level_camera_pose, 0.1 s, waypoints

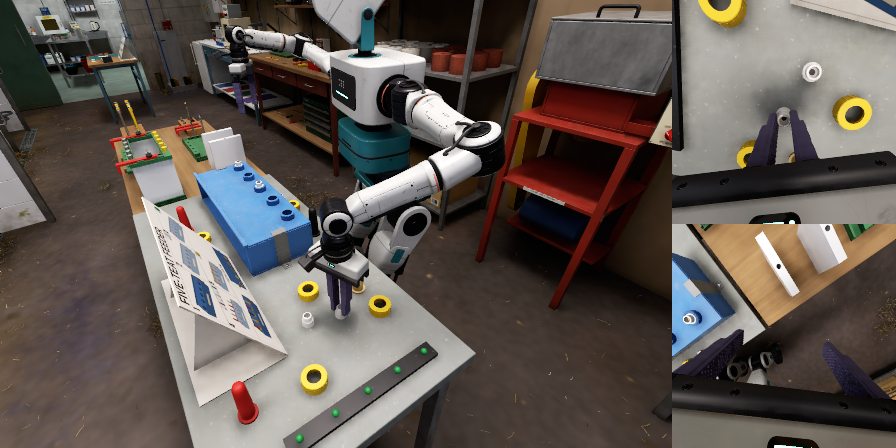R -381 367 1410, 0 100 0, 17 0 99, 128. L -16 616 534, 0 100 0, -81 0 59, 20. Base. Camera 643, -3 57 82, 100 4 0
R405592602500600500517500599128 L496654384500600500419500559020 B500500500

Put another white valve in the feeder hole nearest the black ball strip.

R405592602500600500516500599128 L495648386499600499420500560014
